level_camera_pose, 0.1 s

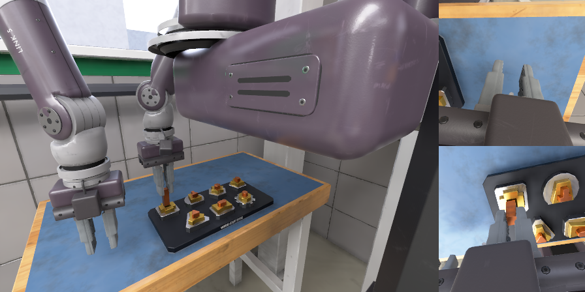R -138 245 445, 0 100 0, 83 0 56, 13. L -213 266 292, 0 100 0, -92 0 -39, 24. Base. Camera 1134, 0 29 96, 100 1 0
R465561361500600500583500556013 L447567323500600500408500461024 B500500500

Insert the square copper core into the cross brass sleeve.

R466561361500600500583500556000
